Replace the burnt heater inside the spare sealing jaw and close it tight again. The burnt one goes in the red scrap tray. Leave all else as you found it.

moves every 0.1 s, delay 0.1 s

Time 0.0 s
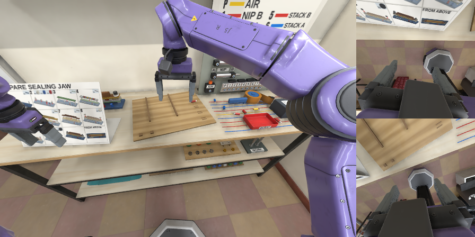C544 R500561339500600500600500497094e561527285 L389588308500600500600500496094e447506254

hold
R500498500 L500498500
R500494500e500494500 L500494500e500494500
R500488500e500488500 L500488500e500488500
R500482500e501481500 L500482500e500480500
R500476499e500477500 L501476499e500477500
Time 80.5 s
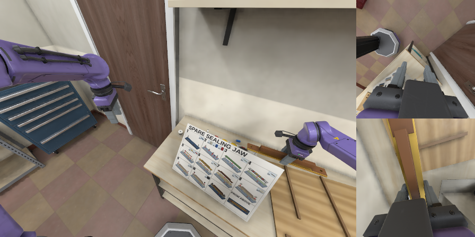C544 R641645322500600500459500409041e637576239 L432593346500600500489500599047e431511267

R547504452500497500500
R545506451500497500500e497523460
R543508451499497500500
R541511452499497499500
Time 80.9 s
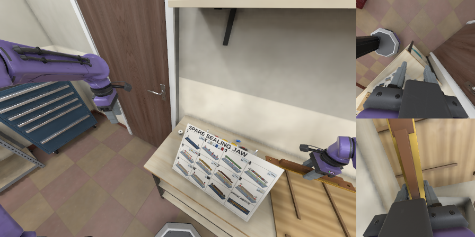C544 R658647305499600501463500407041e636585224 L432593346500600500489500599047e431512267

R533520460499497499500
R525529470
R514538483
R507541492
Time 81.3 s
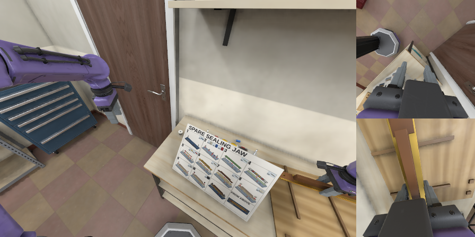C544 R668658294500600500465500406041e635589218 L432593346500600500489500599047e431512267

R502538497
R500531499
R499518499
R499506500501499500500
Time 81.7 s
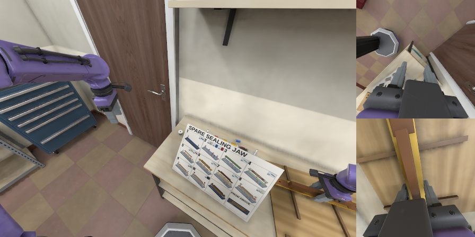C544 R669671293500600499465499406041e635590220 L432593346500600500489500599047e431511267

hold
hold
hold
hold
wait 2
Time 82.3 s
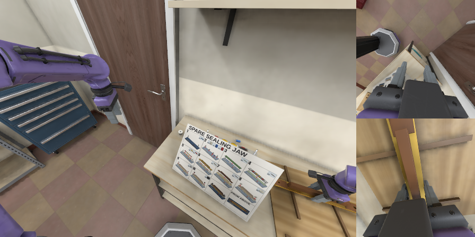C544 R669671293500600500466500406041e635590220 L432593346500600500489500599047e431512267

R498497500
hold
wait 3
R500499500
R500501500
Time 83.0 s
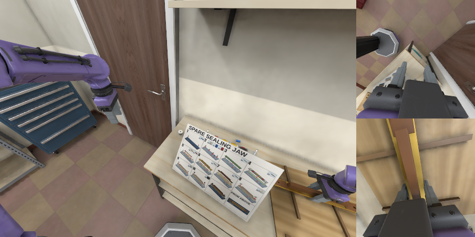C544 R668671293500600500466500406041e635590220 L432593346500600500489500599047e431512267

R499503500
R499503500
R499503500
R499498500
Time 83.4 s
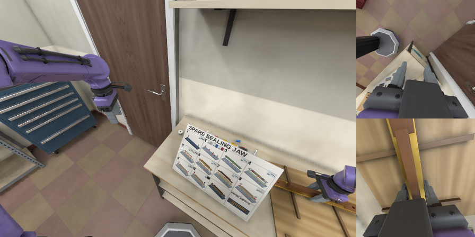C544 R669672293500600500466500406041e636590221 L432593346500600500489500599047e432512267

hold
hold
hold
hold
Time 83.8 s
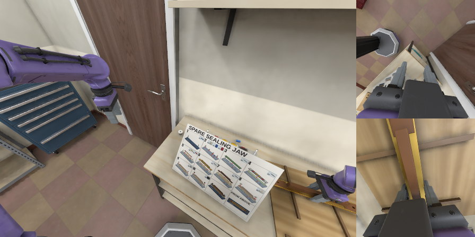C544 R668672293500600500466500406041e635590220 L432593346500600500489500599047e431512267

hold
R500499500500500500520
hold
hold
hold
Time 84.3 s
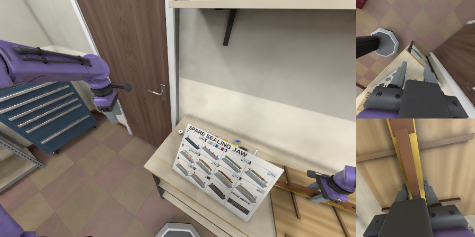C544 R669672293500600500466500406057e636590221 L432593346500600500489500599047e431512267

R500500499
hold
R500497499
R500486500
R499472501
